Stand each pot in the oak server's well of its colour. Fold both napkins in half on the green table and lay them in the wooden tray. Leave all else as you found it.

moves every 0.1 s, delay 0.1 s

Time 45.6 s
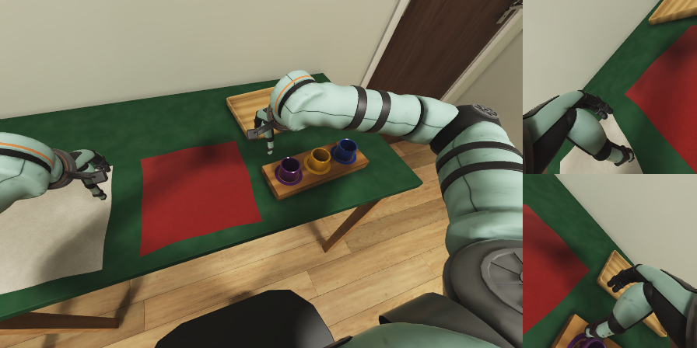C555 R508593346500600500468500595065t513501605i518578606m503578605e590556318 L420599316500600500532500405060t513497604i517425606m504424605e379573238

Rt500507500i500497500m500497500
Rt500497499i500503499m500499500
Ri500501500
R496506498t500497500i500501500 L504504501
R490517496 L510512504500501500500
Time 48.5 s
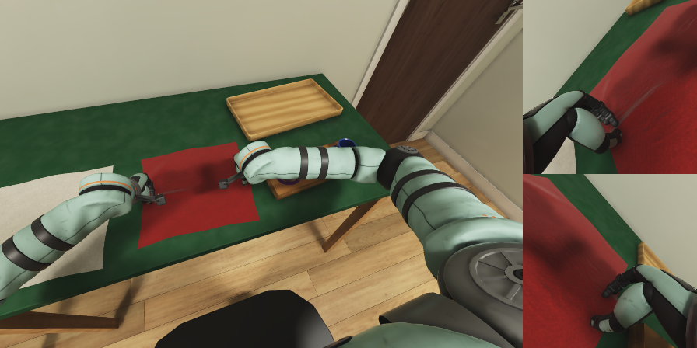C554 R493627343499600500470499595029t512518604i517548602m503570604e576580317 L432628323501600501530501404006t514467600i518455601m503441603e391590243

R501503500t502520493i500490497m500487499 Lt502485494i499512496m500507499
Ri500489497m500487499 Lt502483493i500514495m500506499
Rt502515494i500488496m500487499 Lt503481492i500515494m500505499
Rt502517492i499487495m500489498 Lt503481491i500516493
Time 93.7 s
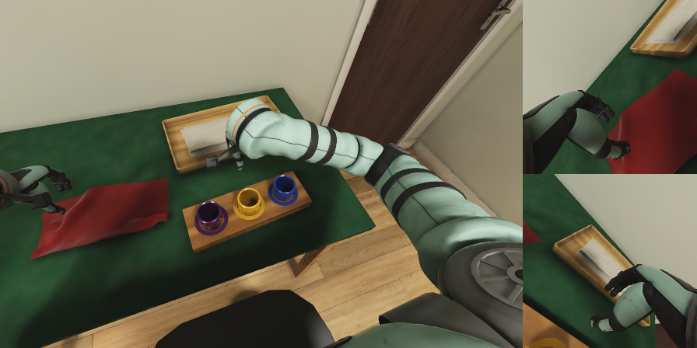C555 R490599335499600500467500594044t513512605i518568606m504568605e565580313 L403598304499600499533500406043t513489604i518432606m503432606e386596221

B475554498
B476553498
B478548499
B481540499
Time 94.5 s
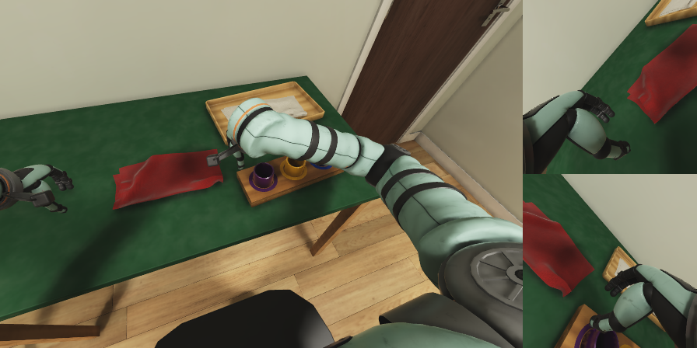C554 R492598336500600501467500594044t513512605i518568606m504568605e572580319 L405599306500600500533500406043t513489604i518432606m503432606e392597228

hold
hold
hold
hold
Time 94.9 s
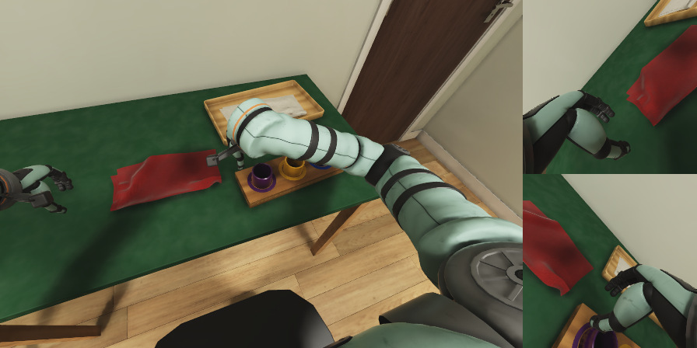C555 R491599335500600500467500594044t513512605i518568606m504568605e569580316 L404599305500600500533500406043t513489604i518432606m503432606e389596225

hold
hold
R494507501 L507506506
R484516501 L513515511
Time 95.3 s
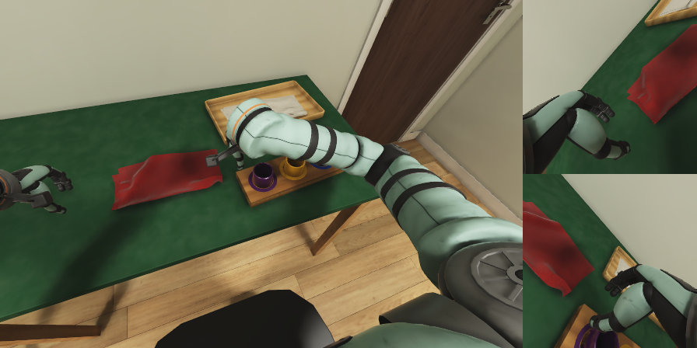C554 R491599336500600500467500594044t513512605i518568606m504568605e570580317 L404599305500600500533500406043t513489604i518432606m503432606e390596226

R476523502501500500500 L517523515501500500500
R471528502 L520528519
R471531502501500501500 L521530520501500501500
R474532502 L520530518
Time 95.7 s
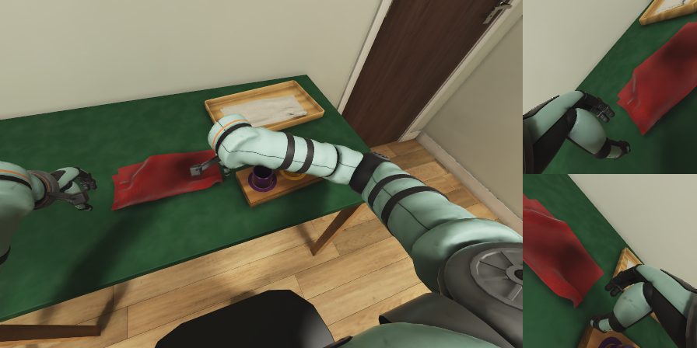C555 R481609337500600500467500594044t513512605i518568606m504568605e561585315 L411609312500600500533500406043t513489604i518432606m503432606e396602229

R482532501501500501500 L514531511
R491530500 L507530505
R497522500 L503522501
R500513499 L502513499
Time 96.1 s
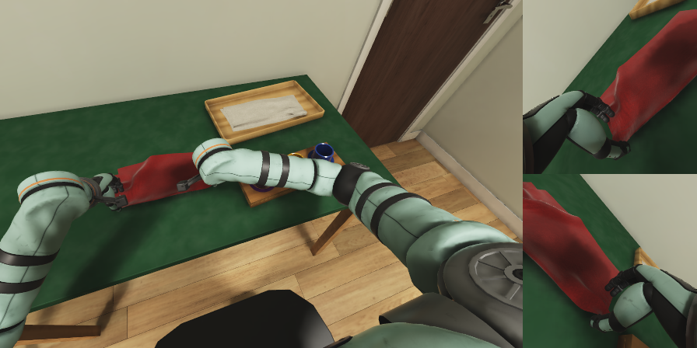C555 R473623338500600501467499594044t513512605i518568606m504568605e555590311 L417623318499600501533501406043t513489604i518432606m503432606e402606229

R501506499 L501506499
hold
hold
Rt500499500 L500500500
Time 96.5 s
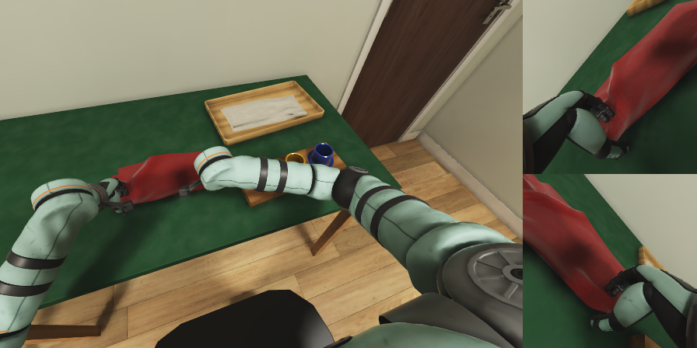C554 R472627338499600502467498594043t513512605i518568606m504568605e555592311 L417627318499600502533502406044t513489604i518432606m503432605e402607228

Rt500504500i500497500m500497500 Lt500497500i500503500m500503500
Rt500510500i500492500m500492500 Lt500491500i500508500m500508500
Rt500512500i500488500m500488500 Lt500488500i500512500m500512500
R501502500t500512500i500487500m500488500 L500501499t500489500i500513500m500512500
Rt500513499i500493499m500489500 L500502499t500490500m500510500
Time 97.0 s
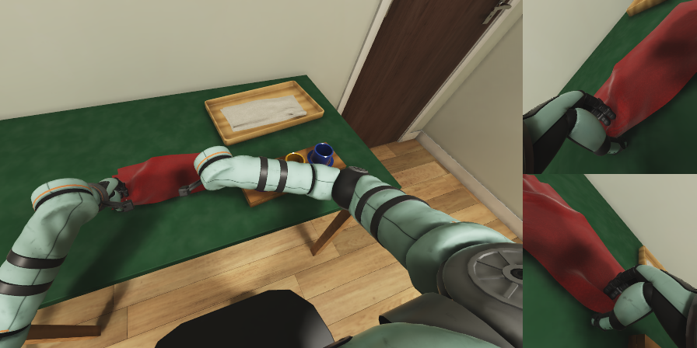C554 R472627338499600501467498594032t512515605i518559606m504559605e555592311 L417627318499600502533502406027t513480604i518439606m503441605e402607229

R501503501t500511499i500493499m500495500 Lt501490497i500511497m500504498
Rt500510499m500496500 L501503499t502479492i499519493m500507497
Rt501510499i500497500 Lt503472487i499524491m500510496
Rt501511499
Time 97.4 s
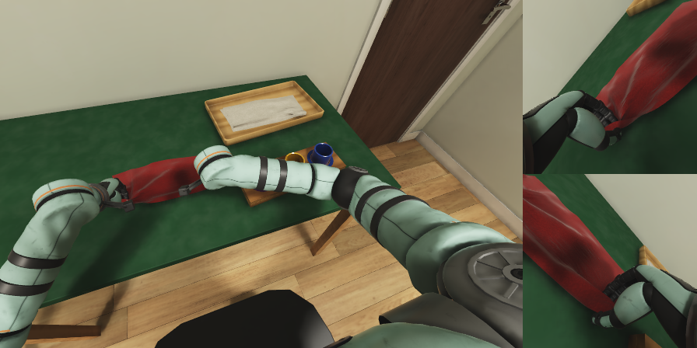C554 R472627338499600501467499594023t512516606i518551605m504552605e555592312 L417627319499600502533502406003t514467601i517451603m503450603e402607229

Rt501512499 L499501500t502481491
Rt501513497i500498499m500498499
Rt502524494i499490497m500494498 Lt500485493i500515494m501504499
Rt503533488i499485494m500491496 Lt499489496i500512496m501503500
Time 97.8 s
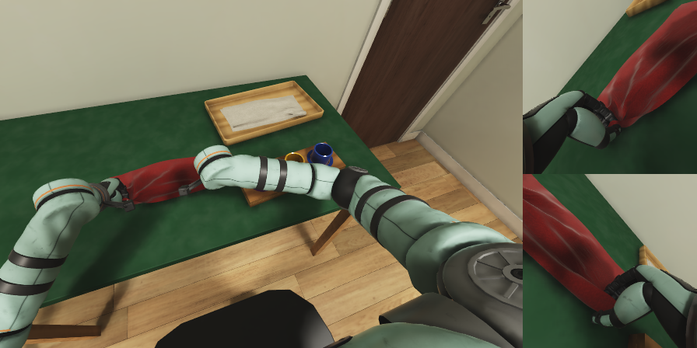C554 R472627338499600501467499594020t512517606i518549604m504550605e554592312 L417627319499600502533502406000t516464601i517451604m503453603e402607229

Rt503529490i499488495m500493497 Lt498493498i499510497m500502500
Rt501513495i500495498m500498499 Lt497497500i498506499m500500501
Rt501510497i500497499m500500501 Lt497499500i499504499m500499501
Rt501507498i500498500m500501501 Lt497500501i500503499
Rt500504499i500499500m500501501 Lt498501501m500499501
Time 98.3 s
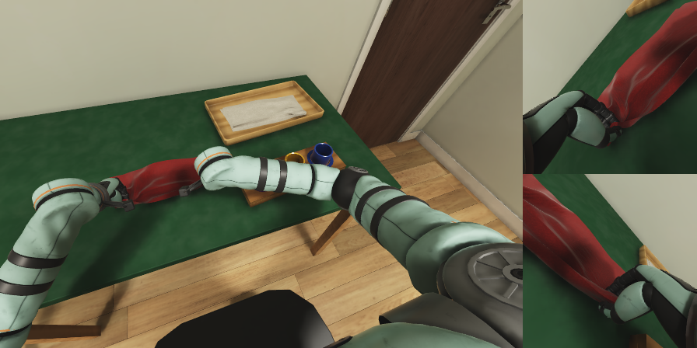C554 R472627338499600501467499594000t513532602i517543603m504544603e555592311 L417627319499600502533502406001t516466603i518452605m504454604e402607229

Rt500502500i500500501m500501501 Li500501500m500499501
R501501500t500502500 Lt499499500
Rt500500501i501501501m500501501
Rt500501500 Li500501500
Rt500506498i500497499m500499500 Lt499493498i499505499m500501500
R501501500t501512495i499493497m500496499 L499501499500499500500t500487495i499509497m500503499
R501494500t501514495i499492497 L500495499t501483493i499511495m500504498
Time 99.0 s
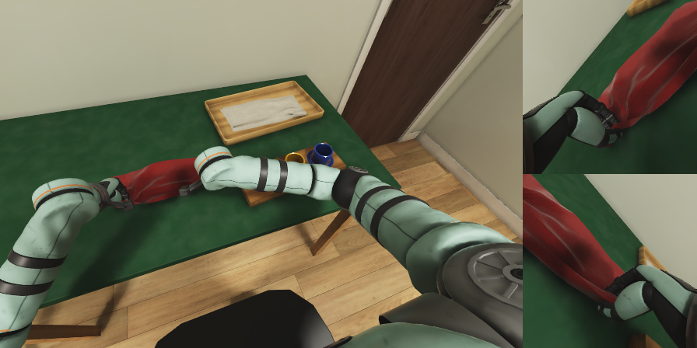C554 R472627338499600502467498594000t513532603i518544604m504545604e555592311 L417627319499600502533502406003t514469604i518453605m504453604e402607229

R501486500e500493505 L500486499m500504498
R501481500m500497499 L501480500
R502481499t501514494i500491496 L503480500i499510496
R502487498 L502487499
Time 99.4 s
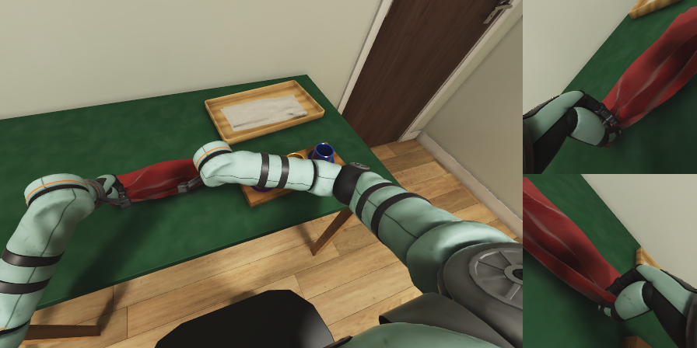C555 R473624338499600501467498594000t513533603i517544604m503543604e555590312 L417623318499600502534502406000t514466603i518455604m504456603e403606230

L501494499t501487495
R500498499
hold
hold
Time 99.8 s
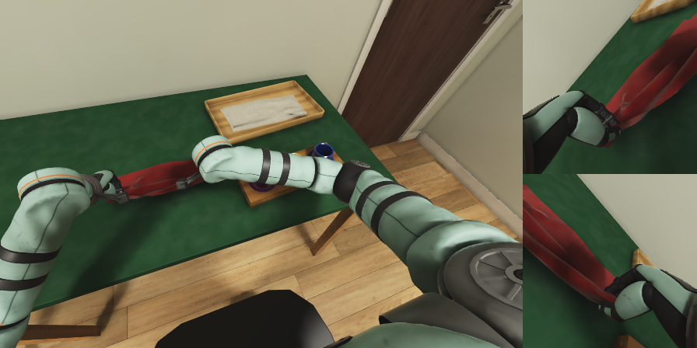C554 R473620338499600502467498594000t513533603i518544604m503543604e555589313 L417619318499600502534502406000t514466603i517454605m503456603e403606231

Li500511496
R501497500 L501497500
R498488506502500501500 L498488506502500501500m500503499
R495478515504500502500 L495478514504500501500t501486494
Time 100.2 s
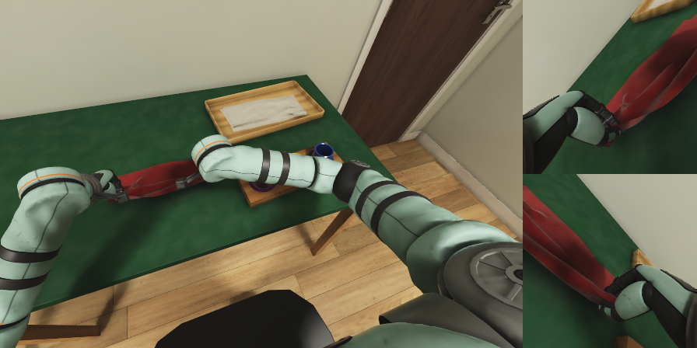C555 R473619338499600502467498594000t513533603i518544604m503543604e555589313 L417619319499600502534502406000t514466603i517455605m503456603e403606232

R493468522506500502500 L493469521505501502500
R492461526507500502500 L492462526506501503500
R492458527507500502500 L491459527507500502500
R492457526508501503500 L492458527508500502500
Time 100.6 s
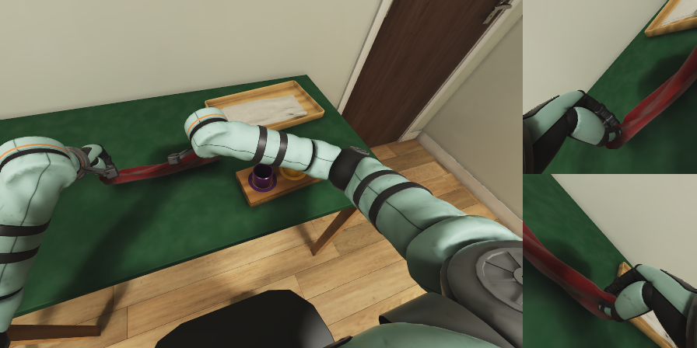C555 R469607347497600509467490594000t513533603i518544604m503543604e552583316 L414607328496600509533509406000t514466603i517455605m503457603e401601240

R493457525508501503500e491475511 L492457526508500503500
R493457523507500503500e492474511 L492457524507500503500
R495463519506500502500 L493462519506501502500
R497471514505500502500 L495470514506501502500
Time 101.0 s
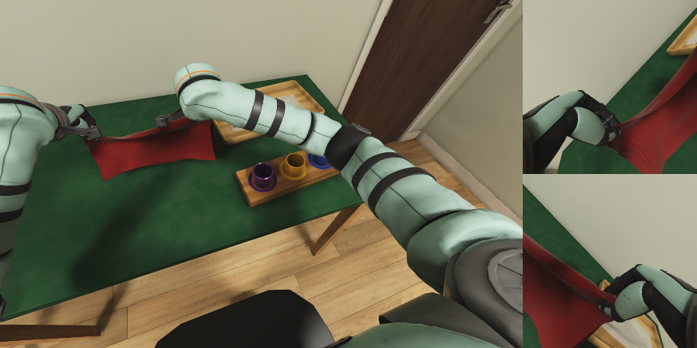C555 R465586360493598521468478592000t513533603i518543604m503543604e548572321 L410587341493598520532521408000t514466603i517455605m503457603e400592251

R498482507m501496499 L497482508
R500493501502500500500
hold
Rt502514494i499491496
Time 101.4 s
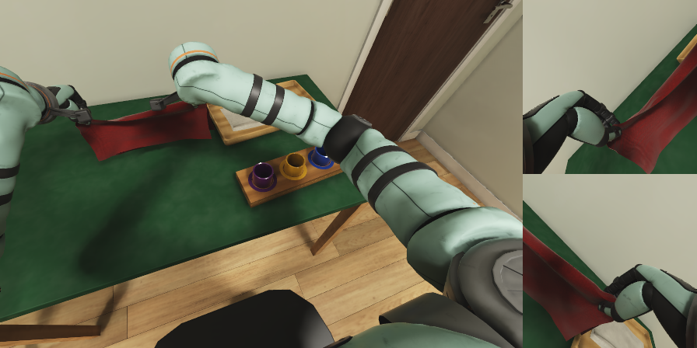C555 R464581363492597524469474591000t513533603i518543604m504543604e546568322 L408581344492597524531526408000t514465603i517455605m503457603e399587255

hold
hold
hold
R502499499
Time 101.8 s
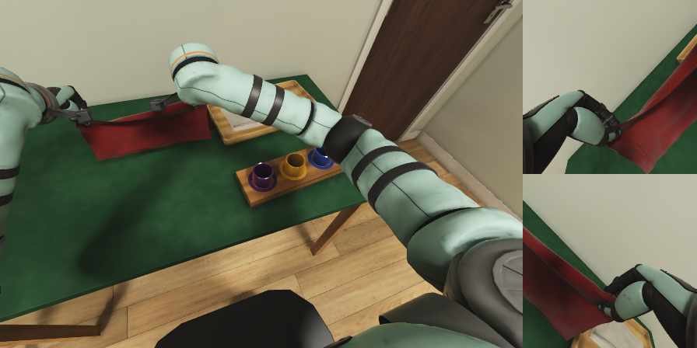C555 R464581363492597525469474591000t513533603i519543604m504543604e546568322 L408581344492597524531526408000t514465603i517455605m503457603e399587255

hold
hold
hold
L501498499
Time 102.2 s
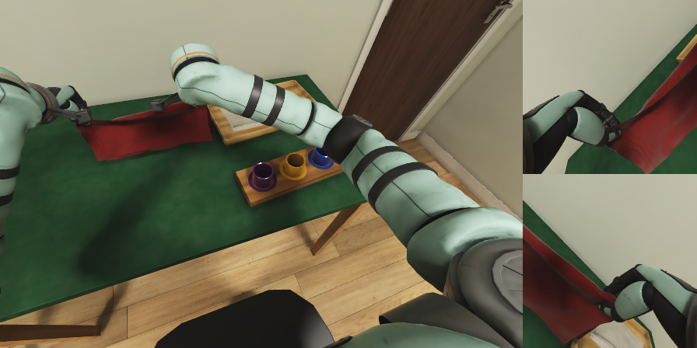C555 R465581363492597525469474591000t513533603i519543604m504543604e547568322 L408581344492597524531526408000t514465603i517455605m503457603e399587255

hold
hold
B501498500
B503491500
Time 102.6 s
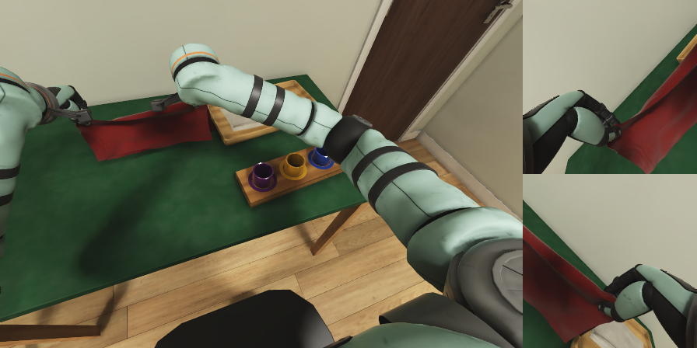C555 R465581363492597525469474591000t513533603i519543604m504543604e547568322 L409581344492597524531526408000t514465603i517455605m503457603e399587255

B507480501
B511468502
B515458502
B517450502
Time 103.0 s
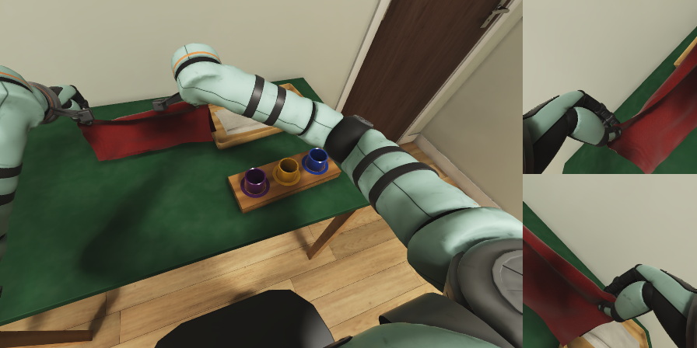C554 R466581364492596525469474591000t513533603i519543604m504543604e549568324 L409581345492597525531526408000t514465603i517455605m503457603e402587257

B519444502
B521442502
B521441502
B520443502
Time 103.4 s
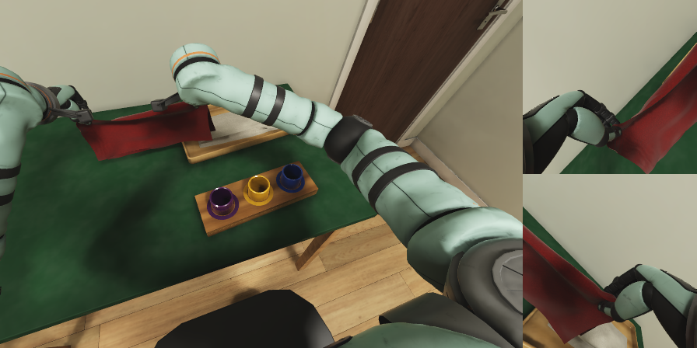C555 R465581363492597525469474591000t513533603i519543604m504543604e544568320 L408581344492597524531526408000t514465603i517455605m503457603e397587253

B518448502
B516455501
B512464501
B509475501
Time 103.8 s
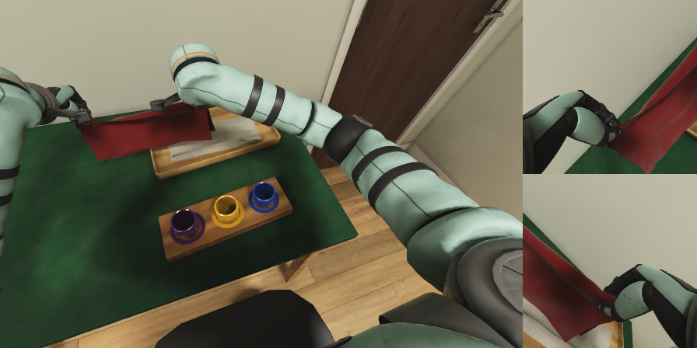C555 R464581363491597525469474591000t513533603i519543604m504543604e544568320 L408581344491597524531526408000t514465603i517455605m503457603e397587253

B505487501
hold
hold
hold
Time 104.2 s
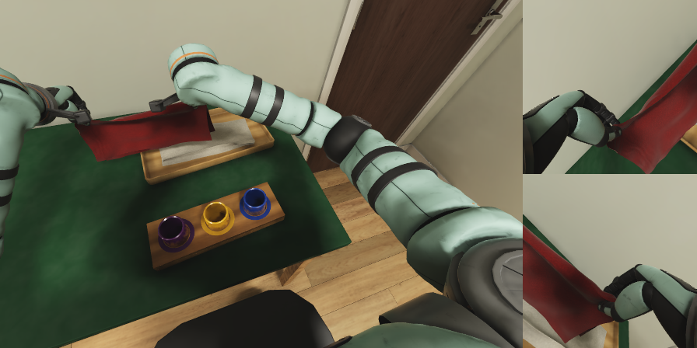C555 R464581363492597525469474591000t513533603i519543604m504543604e546568322 L408581344492597524531526408000t514465603i517455605m503457603e399588254

hold
hold
hold
hold
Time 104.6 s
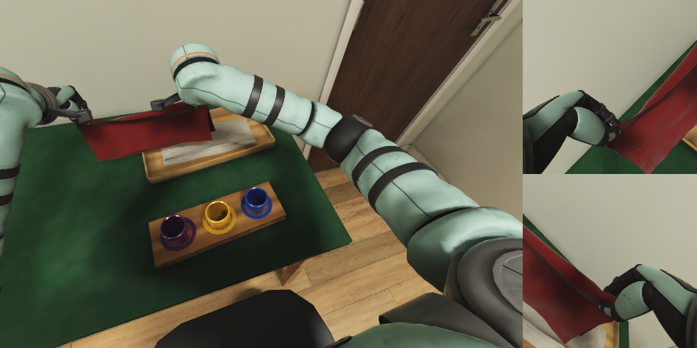C555 R465581363492597525469474591000t513533603i519543604m504543604e547568322 L408581344492597524531526408000t514465603i517455605m503457603e399587255

hold
hold
hold
hold
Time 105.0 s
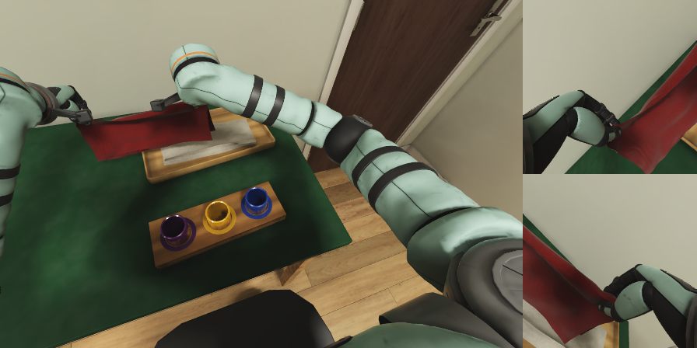C555 R465581363492597525469474591000t513533603i519543604m504543604e547568322 L409581344492597524531526408000t514465603i517455605m503457603e400587255

hold
hold
hold
hold
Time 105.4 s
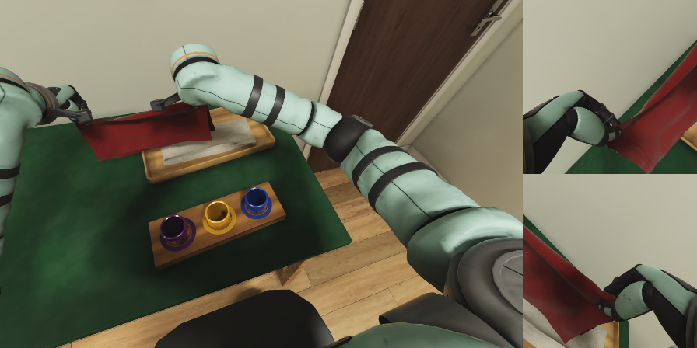C555 R465581363492597525469474591000t513533603i519543604m504543604e547568322 L408581344492597524531526408000t514465603i517455605m503457603e399587255

hold
hold
hold
R505497513502499501500 L506497511502499501500
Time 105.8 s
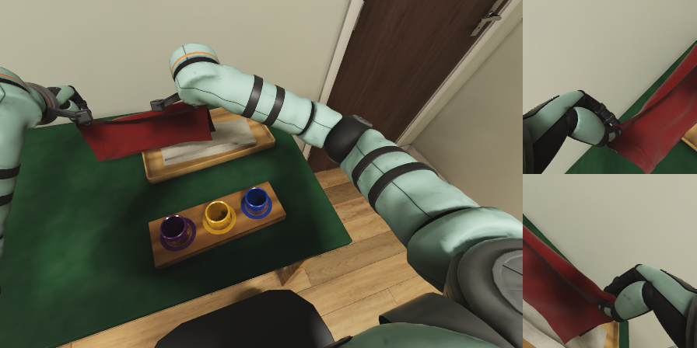C555 R465581363492597525469474591000t513533603i519543604m504543604e547568322 L408581344492597524531526408000t514465603i517455605m503457603e399587255

R510496529505498502500 L511496525505498502500
R514496540506497503500 L515495535506497503500
R516496546507497503500 L518495540507497503500
R517495549508497503500 L519495542508497503500
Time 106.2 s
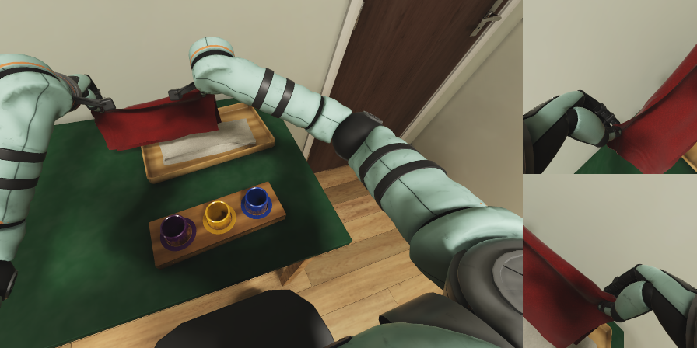C555 R468580374489595530467468589000t513533603i519543604m504543604e551566323 L412580354489595529533531411000t514465603i517455605m503457603e404585261

R516494549508497503500 L519495542509496503500
R516494549508497504500 L519495542509496503500
R516498546508496504500e502491502 L518498539509497503500
R516513533507497503500e503499500 L517512527507498503500
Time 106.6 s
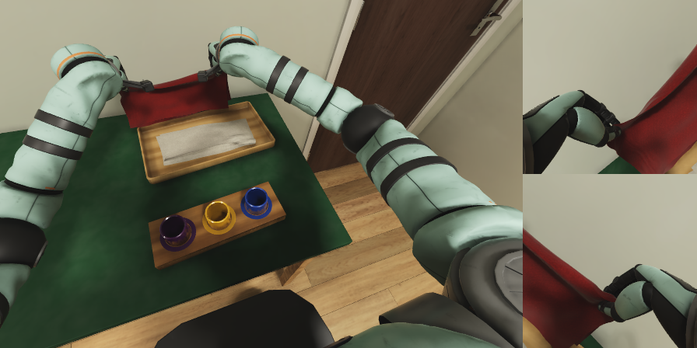C555 R475579399482590540464456582000t513533603i519543604m504542604e554563324 L421579375482590540536544418000t513465603i517455605m503457604e413579272

R515528516e505512497 L517528513504498502500
R513538498501499500500 L514538496501499500500
R511540484 L511541483
R511536475499500499500 L510537476499500499500e498525482
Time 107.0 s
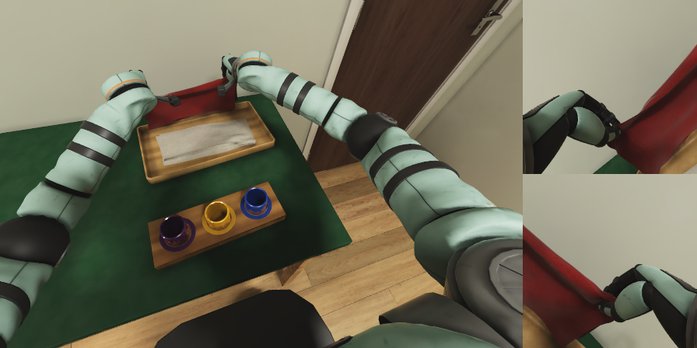C555 R481592404480588543463452580000t513533603i519543604m504542604e557567323 L427592379480588543537548420000t513465603i517455605m503457604e420581273

R512531472498500499500 L512531472498500499500e498523482
R512529471498500499500 L512529471498500499500
R513529471498500499500 L513529472498500499500
R513529472498500499500 L513529472498500499500
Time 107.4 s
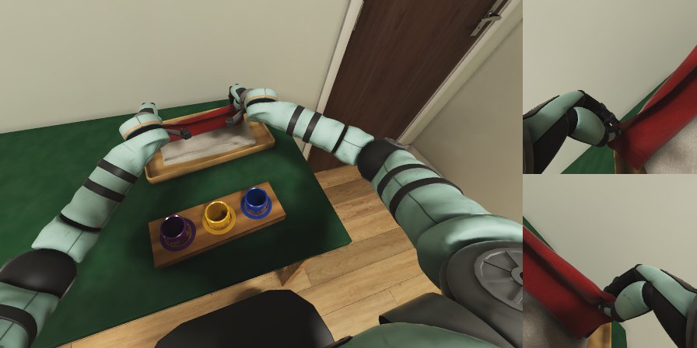C555 R486607393481589541462454581000t513533603i519543604m504542604e566578318 L432607368481589541538545419000t513465603i517455605m503457604e419593265

R512528473498500499500 L512528472498500499500
R511525475e514514489 L510525475
R509519479498500500500e511510491 L509520480499500500500
R505511488 L505511488
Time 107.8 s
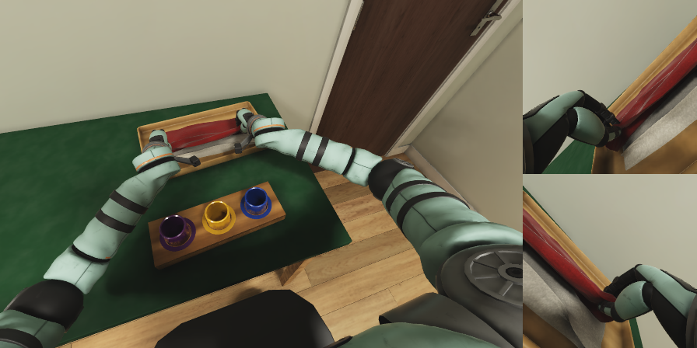C555 R491618383482590540462456582000t513533603i519543604m504542604e574586312 L437618358482590539538543418000t513465603i517455605m503457604e421603255

hold
L500499499499500499500
hold
hold
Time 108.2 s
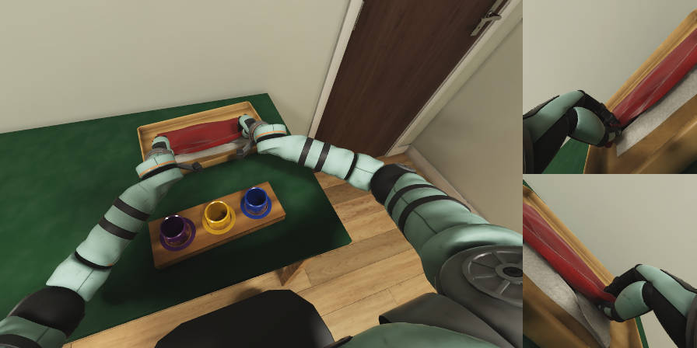C555 R492621380482591538462458582000t513533603i519543604m504542604e576588310 L438621355482591539538542418000t513465603i517455605m503457604e421605253

hold
hold
L499499499
R499497499 L498499499
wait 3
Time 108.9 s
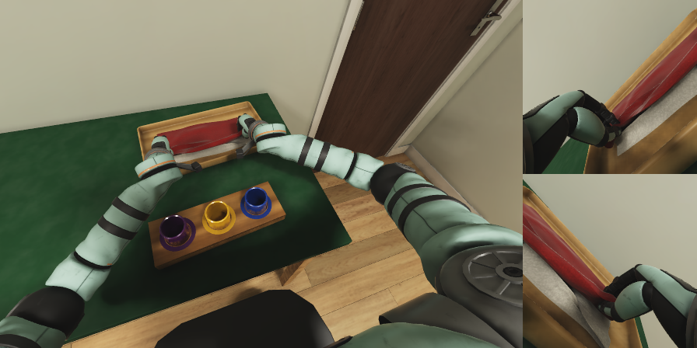C555 R492621380482591538462458582000t513533603i519543604m504542604e576587311 L438621355483591538539542418000t513465603i517455605m503457604e421604253

hold
L500498499
Le491492505
Le480484509
L500498499e476478512
L500498499500500500500e477474514
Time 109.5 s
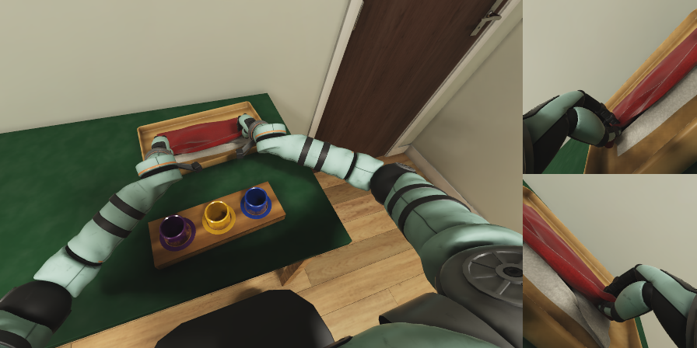C555 R492621380482591538462458582000t513533603i519543604m504542604e576587311 L438621355482591539538542418000t513465603i517455605m503457604e417601255

Le480474513
hold
hold
hold
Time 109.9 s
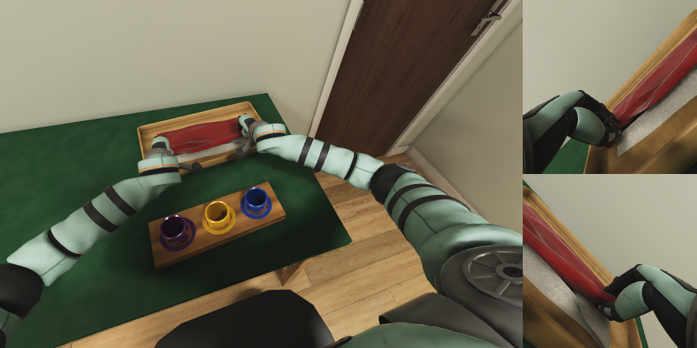C555 R492621380482591538462458582000t513533603i519543604m504542604e576587310 L438621355482591539539542418000t513465603i517455605m503457604e409592259

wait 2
Rt501510496i498495498m499500499 Lt501491496i500507497m501500500
Rt500499499i499505500m499508500 Lt500503500i500497499m500492501
Rt500489501i499514501m500512500 Lt499513501i500489500m500487501
Rt500486501i500515501m500513501 Lt499515501i500487500m500487501
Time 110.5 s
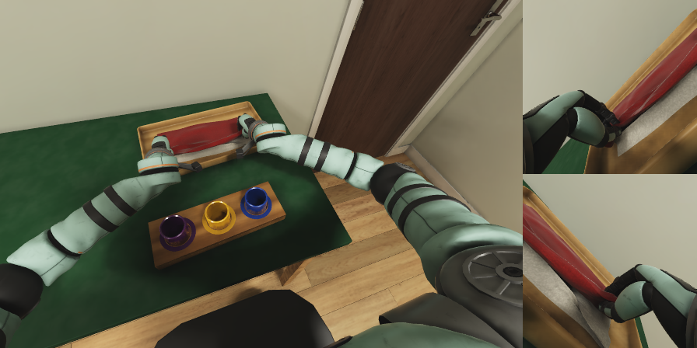C555 R492621380482591538462458582001t513533603i518546604m503547604e576587311 L438621355482591538538542418001t514466603i518453604m504452604e409592259

Rm500510501 Lt499512501
Rt500494501
Ri500501500
R500498498 L500498498
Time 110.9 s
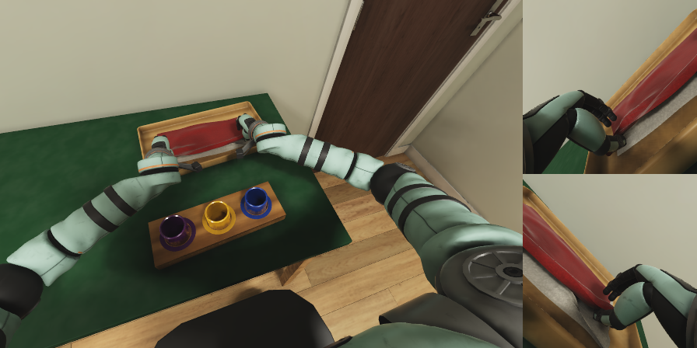C555 R492621380482591538462458582026t513520604i518559605m503558605e576587311 L438621355482591538538542418025t512480604i518442605m504442605e409593259

R502489493498500498500 L502489493497501499500
R505477486494501497500 L504477486493502497500e493493501
R510469478490503496500 L503469477490502496500e490492500
R517466473488503495500 L501466470487503495500
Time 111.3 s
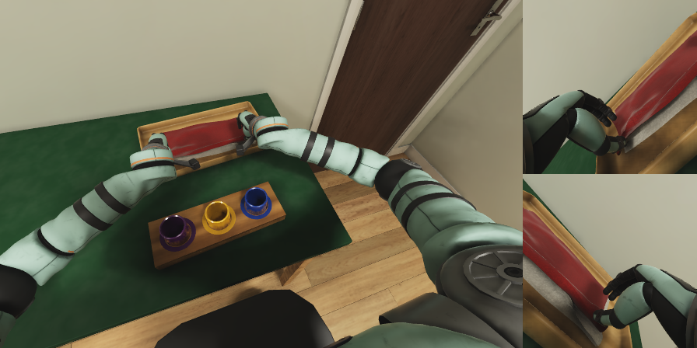C555 R493616377484592535462462584027t513519605i518559605m503559605e578585311 L439616352485593534538537415026t512480604i518441605m504442605e408591259

R525470470487503495500 L496471466487503495500
R533477470487503495500e525479500 L490477463487503495500
R537482470487503494500e528477498 L486481462487503495500
R537483470487503494500e527476496 L486483462488503495500
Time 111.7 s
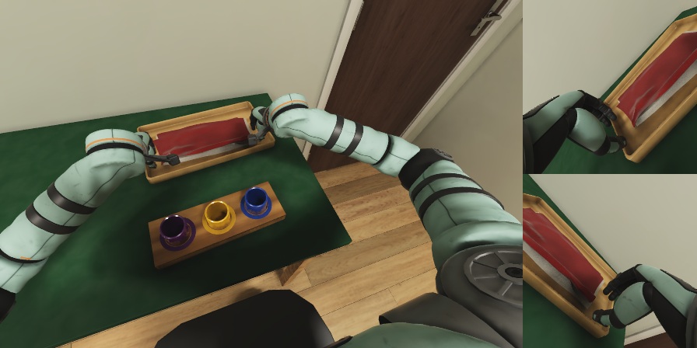C555 R504605365492598518464480591027t513520605i518559605m503559605e587577312 L438605337493598517536518409026t512480604i518441605m504442605e402590255

R532485474489503495500e523478496 L488486467490502496500
R525488480491503496500 L490488474491502497500
R515493488494502498500 L493493484
R506497495
